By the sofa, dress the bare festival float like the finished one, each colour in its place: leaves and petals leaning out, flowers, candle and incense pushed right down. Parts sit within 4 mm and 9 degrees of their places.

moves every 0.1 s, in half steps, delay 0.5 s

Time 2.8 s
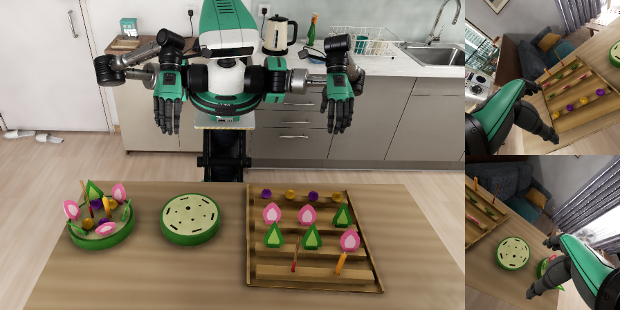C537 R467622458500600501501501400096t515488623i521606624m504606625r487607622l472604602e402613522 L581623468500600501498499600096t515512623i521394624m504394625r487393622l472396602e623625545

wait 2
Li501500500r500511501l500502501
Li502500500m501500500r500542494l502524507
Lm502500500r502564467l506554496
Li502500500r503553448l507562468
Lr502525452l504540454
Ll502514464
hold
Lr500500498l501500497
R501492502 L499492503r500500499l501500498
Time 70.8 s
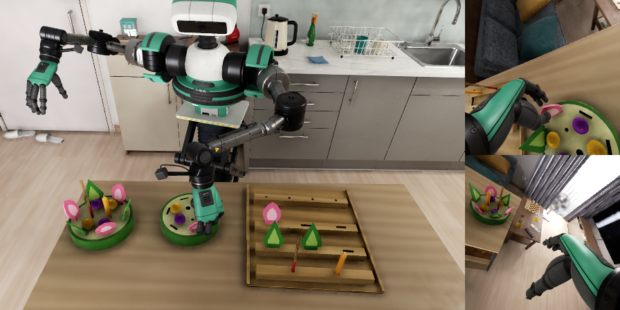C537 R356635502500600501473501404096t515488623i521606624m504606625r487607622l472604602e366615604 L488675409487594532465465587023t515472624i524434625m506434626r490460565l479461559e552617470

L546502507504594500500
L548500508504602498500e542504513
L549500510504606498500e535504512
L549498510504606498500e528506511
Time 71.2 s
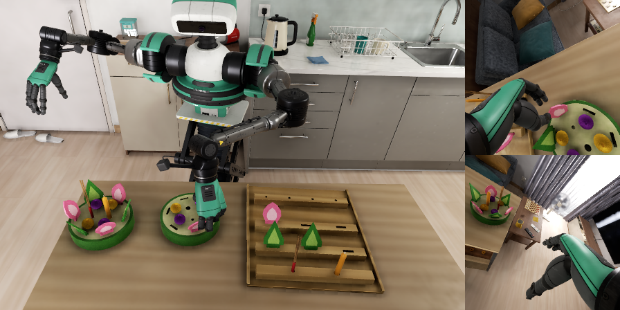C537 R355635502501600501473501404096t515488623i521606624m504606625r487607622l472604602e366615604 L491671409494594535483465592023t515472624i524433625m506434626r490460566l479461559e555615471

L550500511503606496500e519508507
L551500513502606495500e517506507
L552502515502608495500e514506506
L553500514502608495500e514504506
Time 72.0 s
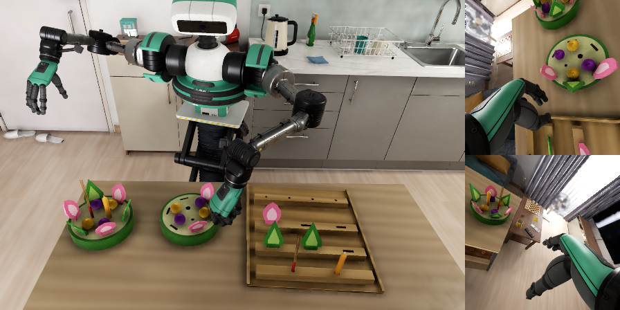C537 R356635502500600501473501404096t515488623i521606624m504606625r487607622l472604602e366615604 L513671412539591510588459524024t515472624i524433625m506434626r490460566l479461559e568618475

L559500512497606495500
L561500511497606495500
L558500510498600496500e535492523
L551500509497590499500
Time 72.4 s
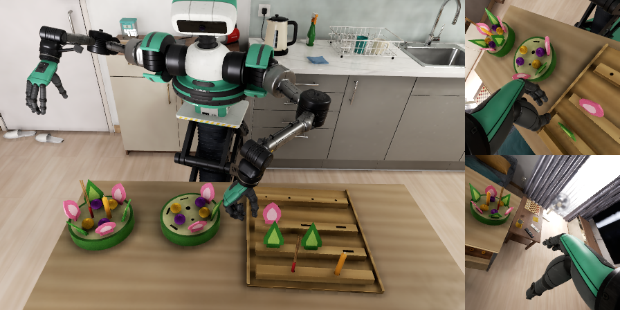C537 R356635502500600501473501404096t515488623i521606624m504606625r487607622l472604602e366615604 L524671414538590479579457457024t515472624i524433625m506434626r490460566l479461559e572618477

L537500507497566499500
L524502504499542498500
L512500501501520497500
L502500499
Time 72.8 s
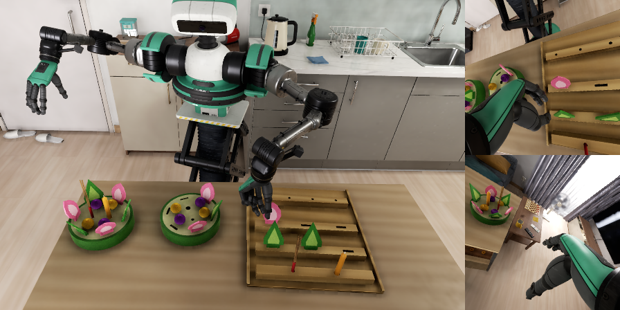C537 R356635501500600501473501404096t515488623i521606624m504606625r487607622l472604602e366615604 L536671416514589456527454416024t515472624i524433625m506434626r490460566l479461559e579618481

L497500499500500500500
hold
L500500500t500497500i500503500m500503500
L501508493t500495500i500505500m500505500
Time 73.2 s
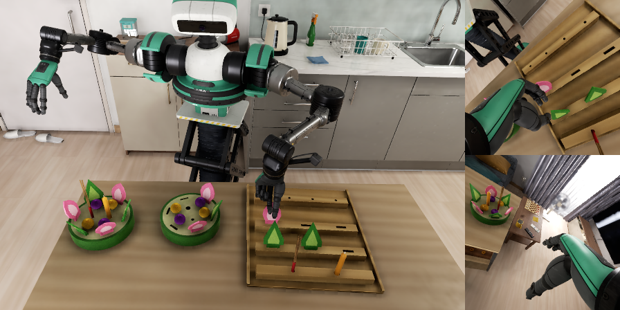C537 R356634502500600501473501404096t515488623i521606624m504606625r487607622l472604602e366615604 L541671417498588453497453412024t515472624i524433625m506434626r490460566l479461559e583618484

L499520485i500505500m500505500
L498534477498498501500t500496500i500506500m500506500
L499544474t500496500i500506500m500506500
L500540478t500496500i500506500m500506500
L499530485t500496500i500506500m500506500
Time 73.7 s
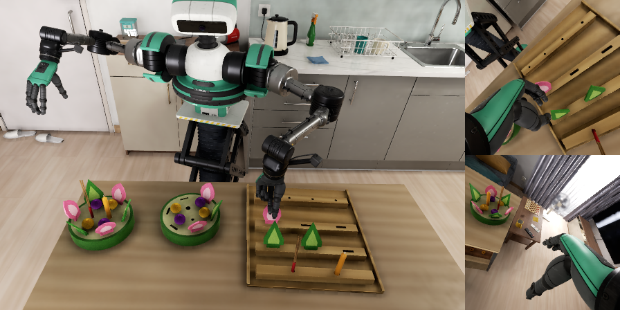C537 R356634502500600501473501404096t515488623i521606624m504606625r487607622l472604602e366615604 L541671416498588453497453412021t515471624i524435626m506435626r490460566l479461559e583618484

L498514492t500496500i500506500m500506500
Lt500496500i499506500
Lt500498499i499502499m500502499
Lt501493497i499502498m500502497r500499498l500500499
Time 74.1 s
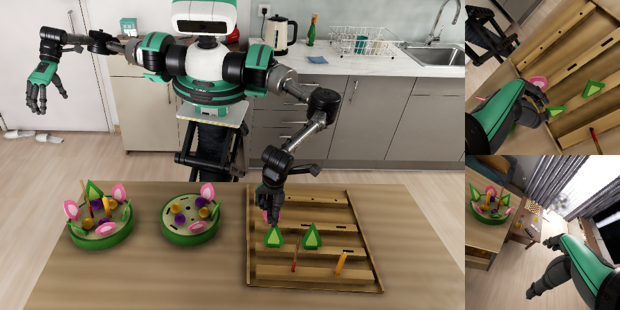C537 R356635501500600501473501404096t515488623i521606624m504606625r487607622l472604602e366615604 L540679411498588453498453412009t515466624i524442626m506442626r490460566l479461559e580621482

L502498499t501492497i499503498m500503497r500500497l500500497
L500484500t501490497i499503498m500505498l501500497
L500462500i499504499r500500497
L497430504t501492498r500500497l501499498
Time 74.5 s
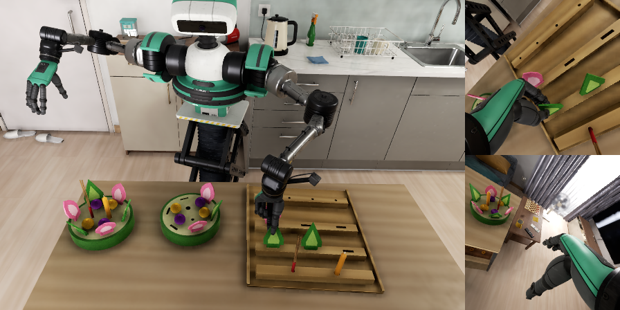C537 R356634502500600501473501404096t515488623i521606624m504606625r487607622l472604602e366615604 L540681410498588452498452412001t515464625i524447626m506447626r490460566l479461559e579622481

L488404508i499505498l500500498e499464498
L467392523502496499500r500500497l500500498e494458496
L440394538502490499500l500500498
L413416553504484498500
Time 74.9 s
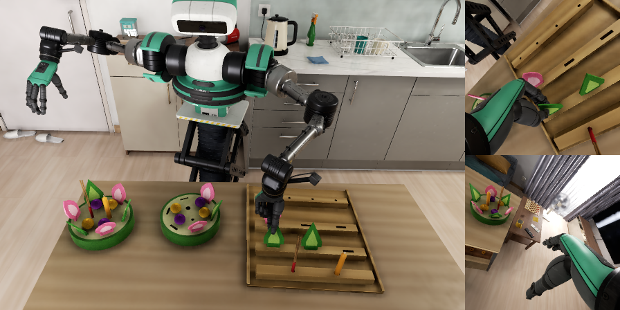C537 R356635501500600501473501404096t515488623i521606624m504606625r487607622l472604602e366615604 L540680410498588452498452412000t515462624i524447626m507447625r490460563l479461557e579621481

L392444566504482500500r500499499l500499499
L382474573504480500500e464490482
L381492575504480503500e462492481
L379500576504480503500i499504499r499499499l500499499e451496477
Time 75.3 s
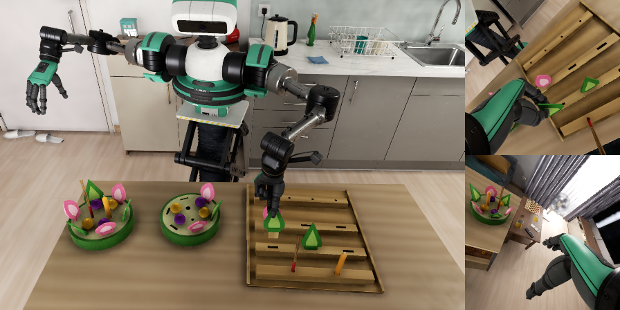C537 R356634502500600501473501404096t515488623i521606624m504606625r487607622l472604602e366615604 L536660413499588453499453412000t515462624i524447626m507448626r490460560l479461554e578613480

L378506574505480502500e441502475
L377524573505480502500e438506477
L380548574504480503500e434514479
L387576570504482503500e436528482
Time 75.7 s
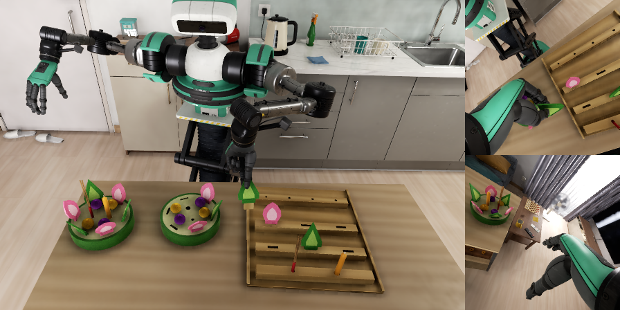C537 R355634502500600501473501404096t515488623i521606624m504606625r487607622l472604602e366615604 L513650427506589455511455412000t515462624i524447626m507448626r490459559l479460553e570611476

L399592562504484503500e438538486
L426580545502488504500e451534490
L453554527502492504500
L477528513
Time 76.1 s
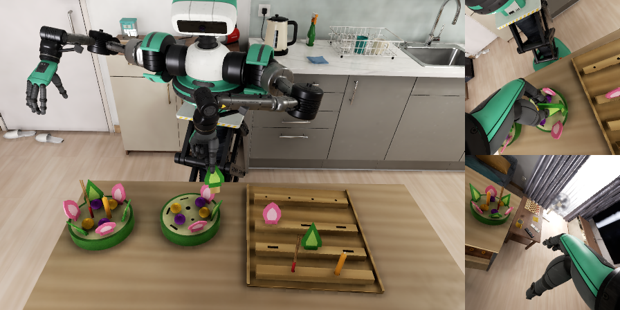C537 R356634502500600501473501404096t515488623i521606624m504606625r487607622l472604602e366615604 L488653442512590459524457413000t515462624i524447626m507448626r490459558l478459552e557612471

hold
hold
hold
L500502496503502501500
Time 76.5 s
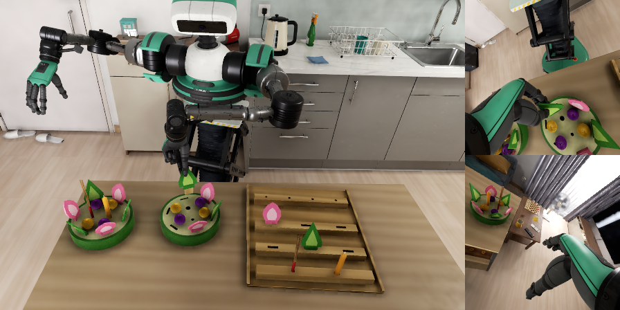C537 R355635501500600501473501404096t515488623i521606624m504606625r487607622l472604602e366615604 L470669454516591462533458415000t515462624i524447626m507448626r490459558l478459552e547618469

L501504493507502501500
L502506490510504502500
L502506490508504503500
L500508496
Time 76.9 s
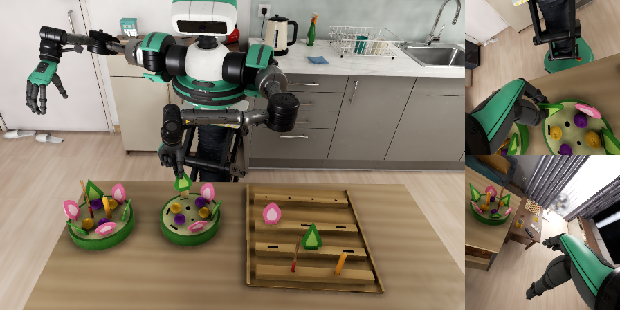C537 R356634502500600501473501404096t515488623i521606624m504606625r487607622l472604602e366615604 L468671455515591462534459415000t515462624i524447626m507448626r490459558l478459552e546619469

L500508500
L500512500
L500512500
L500508500
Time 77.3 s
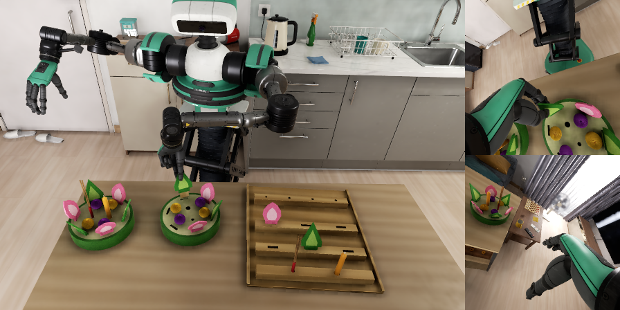C537 R355635502500600501473501404096t515488623i521606624m504606625r487607622l472604602e366615604 L468672453513593466533464413000t515462624i524447626m507448626r490459558l478459552e546620469

hold
hold
hold
L500510500t500496499i500502499m499503499
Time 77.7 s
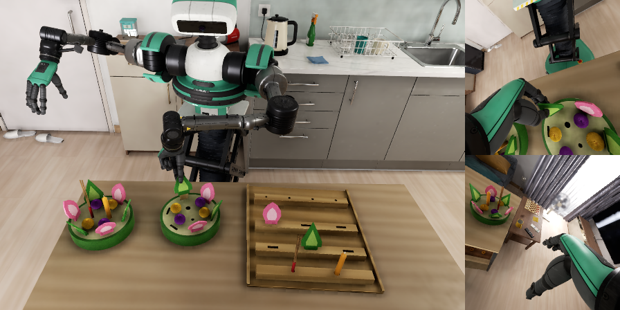C537 R355634502500600501473501404096t515488623i521606624m504606625r487607622l472604602e366615604 L468674453513594467533465412000t515462624i524447626m507448626r490459558l478459552e546621469

L500520500t500501500i500501500m500501500
L500524500i500499500m500499500
L500520500t500501500i500498500m500498500
L500512500t500501500i500497500m500497500
Lt500503500i500496500m500497500
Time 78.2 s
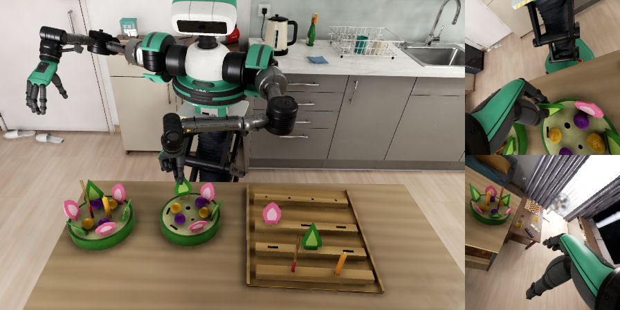C537 R356634502500600501473501404096t515488623i521606624m504606625r487607622l472604602e366615604 L468675453513594467533465412000t515462624i524447626m507448626r490459558l478459552e546622469

Lt500505500i499493500m500493500r500500502l500501502
Lt500503500r500501504l501502503
Lt500501500i500496500l500501505
L501496502m500498500
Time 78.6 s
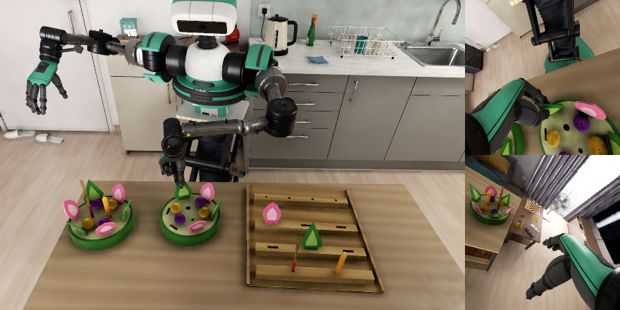C537 R356635501500600501473501404096t515488623i521606624m504606625r487607622l472604602e366615604 L468680453513594467533465412003t515464625i524446626m507446626r490459558l478459552e545624469

L499484507t500504500i500496499m500495499r500500502l500500504
L495466513t500504500m500496499r500500502
L493442519e499472498
L494428520r500500502e499464498
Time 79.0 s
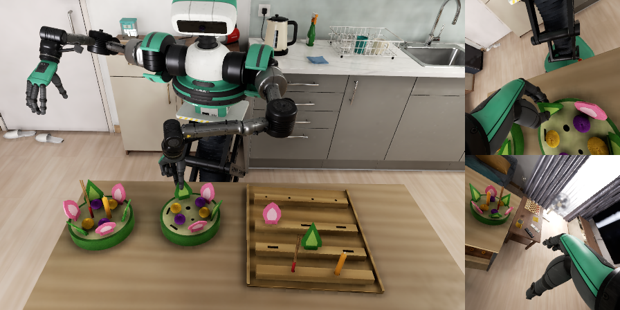C537 R356634502500600501473501404096t515488623i521606624m504606625r487607622l472604602e366615604 L468680453513594467533465412014t515468625i523439626m507439626r490459560l478460555e545624469

L511440508500502500500r500500502
L533464495500506500500r500500502
L571486481497510499500
L602496473495514498500
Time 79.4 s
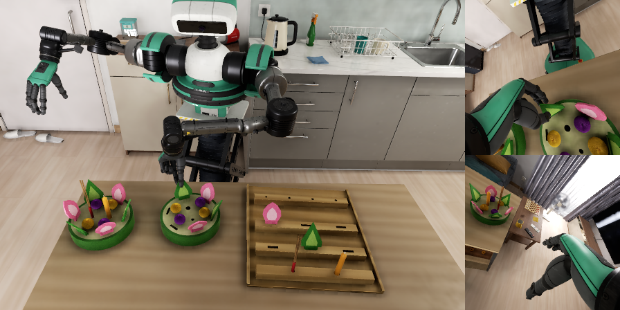C537 R356635501500600501473501404096t515488623i521606624m504606625r487607622l472604602e366615604 L467675455513594467533465412021t515471625i523436625m507435625r490460563l478461559e545621469

L624500467494518496500e597496526
L632502465494520496500e599496534
L636500463495520498500e599496543
L637500463495520498500e593498550
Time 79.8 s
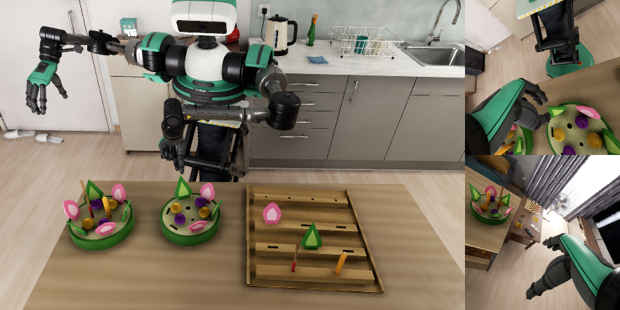C537 R355635502501600501473501404096t515488623i521606624m504606625r487607622l472604602e366615604 L471664456511593466530464412022t515472625i523435625m507435625r490460566l478461559e552617470

L637500463492520497500e590498558
L636506465492520497500e581500561
L630522466495520498500e569504560
L616538468495518498500
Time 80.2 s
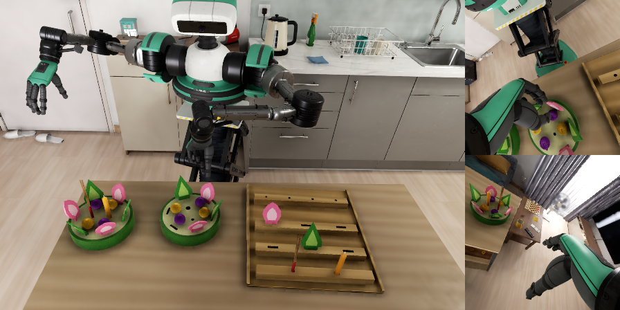C537 R356635502501600501473501404096t515488623i521606624m504606625r487607622l472604602e366616604 L497665449508592461518460410022t515472625i523435625m507435625r490460566l478461559e572617477

L584544477495512498500
L553538486497508499500
L525522492
hold
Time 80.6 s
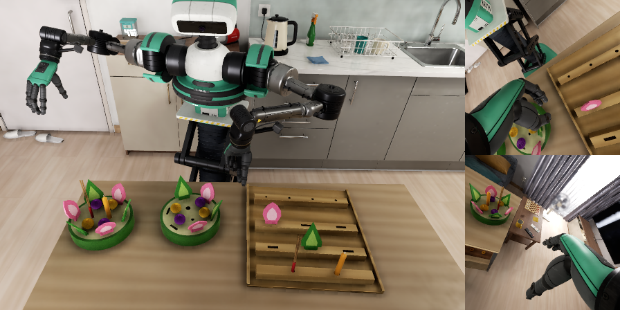C537 R356634502501600501473501404096t515488623i521606624m504606625r487607622l472604602e366615604 L525665441502589455505455411022t515472625i523435625m507435625r490460566l478461559e590617490

hold
hold
hold
L498514492t500497500i500501500m500503500
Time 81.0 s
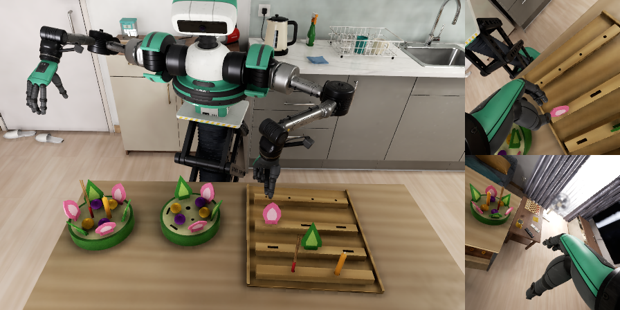C537 R356634502500600501473501404096t515488623i521606624m504606625r487607622l472604602e366615604 L541673437498588453497453412022t515472625i523435625m507435625r490460566l478461559e595619496

L498530481497500499500t500494500i500504500m500505500
L498540477
L499536479t500495500i500504500m500505500
L499522489t500495500i500504500m500505500
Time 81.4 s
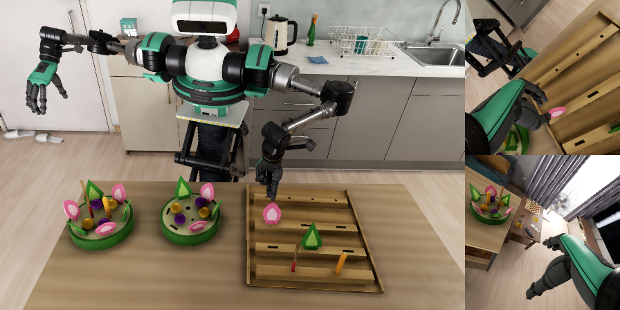C537 R356634502500600501473501404096t515488623i521606624m504606625r487607622l472604602e366615604 L542674437498588453497453412022t515472625i523435625m507435625r490460566l478461559e595619496

L501506497t500495500i500504500m500505500
Lt500495500i500504500m500505500
Lt500495500i500504500m500505500
L500500500t500498500i500504500m500503500
